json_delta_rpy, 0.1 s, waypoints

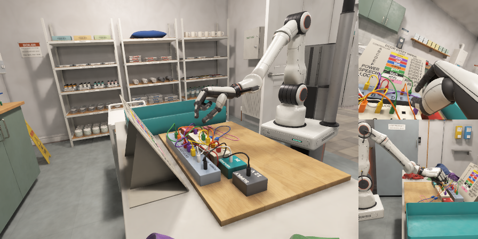R 652 -99 147, 61 -9 -79, 63 -54 56, 6, tips 21 47 177, 22 86 178, 9 62 105, -14 57 94, -30 56 85. Base. Camera 1194 536 388, -53 -80 -29, -82 57 -6

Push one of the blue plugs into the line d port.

{"arm": {"position": {"x": -17.9, "y": -1.0, "z": -4.3}, "rotation": {"roll": 8.4, "pitch": 2.4, "yaw": -6.3}, "grip": 0.05, "thumb": {"thumb_x": -0.2, "thumb_y": -0.6, "thumb_z": 0.6}, "index": {"index_x": -0.5, "index_y": 0.2, "index_z": 0.2}, "middle": {"middle_x": 0.0, "middle_y": -0.1, "middle_z": 0.0}, "ring": {"ring_x": 0.0, "ring_y": 0.0, "ring_z": 0.1}, "little": {"little_x": 0.3, "little_y": 0.0, "little_z": 0.1}}, "base": {"forward": -0.1, "left": 0.0, "turn_left": 0.0}}
